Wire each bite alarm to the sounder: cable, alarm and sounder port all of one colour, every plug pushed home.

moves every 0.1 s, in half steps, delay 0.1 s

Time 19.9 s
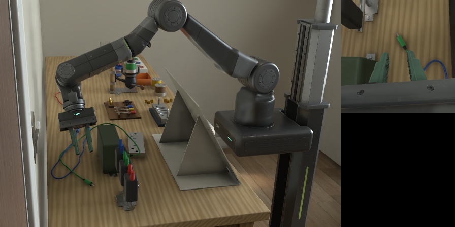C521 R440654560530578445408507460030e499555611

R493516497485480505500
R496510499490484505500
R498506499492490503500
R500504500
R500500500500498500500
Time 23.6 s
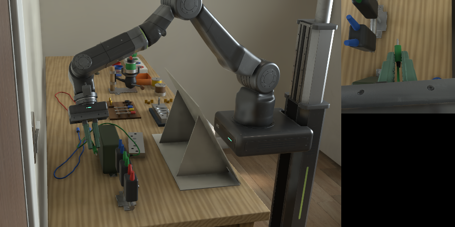C521 R451641551519586452405504470011e516537606

R540448507521532506500
R543454506520532508500
R545460505518532509500
R550464505518532509500
R551468501518534509500
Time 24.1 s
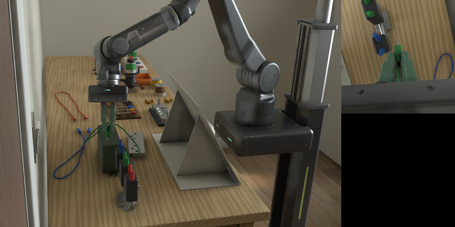C521 R462629552500594466400500500011e535522608

R555474496518534509500
R558480490515532510500
R555486485513532510500
R555492481511532511500
R553496476510530513500
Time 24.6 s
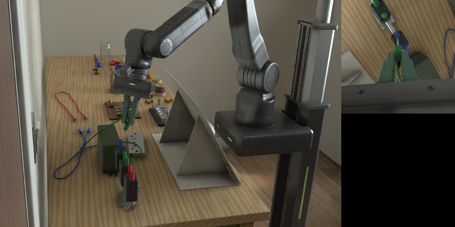C521 R477623549483597482405489529011e550516606

R551498473508530512500
R548502471508530514500
R545506473507530516500
R543510472504530517500
R541512471503528519500
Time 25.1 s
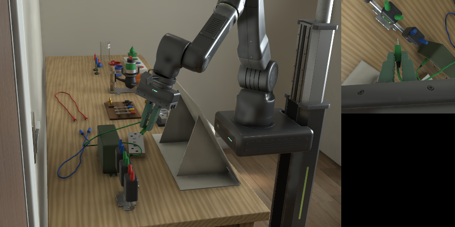C521 R489624541467594497419474552011e559516600

R538518470503528520500
R533526472501530524500
R525534475499530525500
R513542477498526527500
R501552481495526528500
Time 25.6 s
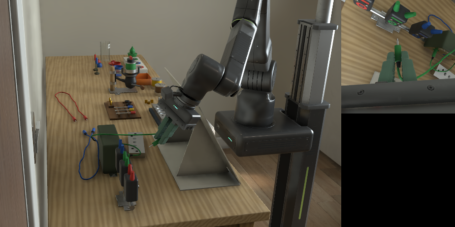C521 R498631533449585509442458570011e563523587

R486562486495524530500
R475568492493522529500
R473564498493518528500
R474554501493514523500
R480540503493508517500
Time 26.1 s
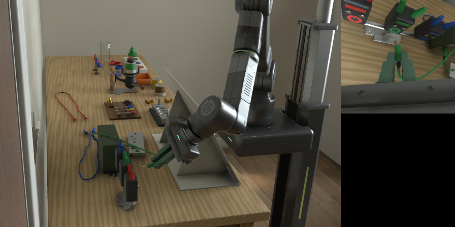C521 R493648530431570517469450581011e559538571

R486526503496506511500
R494512504
R499504502499502502500
R501498503499500502500
hold
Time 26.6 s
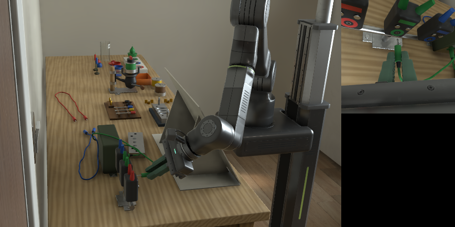C521 R490653530427566519476450583011e557542568

hold
R495500502
R488504502
R485504500
R486500499
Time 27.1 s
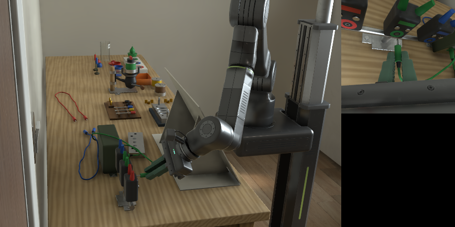C521 R489654530427565518476450583011e555543568

R488498497
R489498500
R487498499
R486498499
R484498498
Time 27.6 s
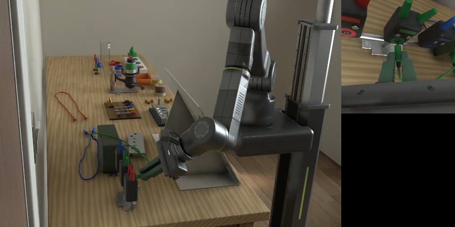C521 R486654530427566519476450583011e554544568

R482498497
R480498496
R476498495
R476500495
R482500497
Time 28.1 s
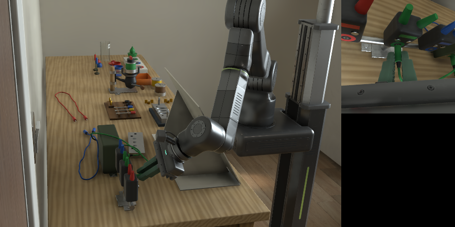C521 R483654529427566519476450583011e553544567

hold
hold
R488498497
R494498500
R499498502
R501498503
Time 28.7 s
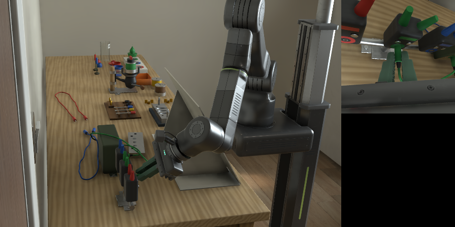C521 R483654529427566519476450583011e553544568

R501498503
hold
hold
R499498502
R499498502500500500515
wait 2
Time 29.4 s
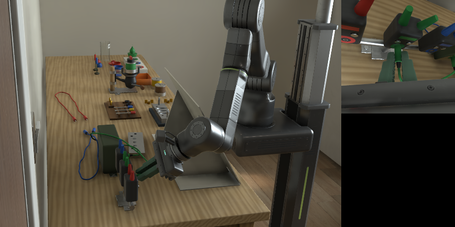C521 R483654529427565519476450583023e553544568

hold
R502496501
R512484496
R523468492
R529448496498506499500
